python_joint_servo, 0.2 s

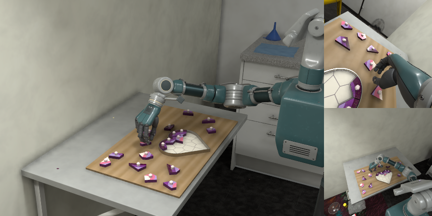R joints 65 22 -57 73 83 -74 -39, 592 20 64, 1 0 -100, 18 98 0, 14, tips 15 33 124, 23 62 125, 6 62 125, -10 40 65, -21 39 59. Torso joints 630. Base. Camera -103 1299 849, 41 -82 -41, -89 -45 2
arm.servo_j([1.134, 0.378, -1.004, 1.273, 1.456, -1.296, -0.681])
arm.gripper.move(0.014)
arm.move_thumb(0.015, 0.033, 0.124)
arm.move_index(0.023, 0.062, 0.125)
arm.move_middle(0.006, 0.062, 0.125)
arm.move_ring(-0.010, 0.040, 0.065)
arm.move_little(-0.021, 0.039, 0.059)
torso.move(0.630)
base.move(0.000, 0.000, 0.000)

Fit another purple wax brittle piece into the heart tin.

arm.servo_j([1.161, 0.282, -1.046, 1.226, 1.224, -1.165, -0.286])
arm.move_thumb(0.015, 0.032, 0.125)
arm.move_index(0.024, 0.061, 0.126)
arm.move_middle(0.006, 0.062, 0.126)
arm.move_ring(-0.010, 0.040, 0.066)
arm.move_little(-0.021, 0.039, 0.060)
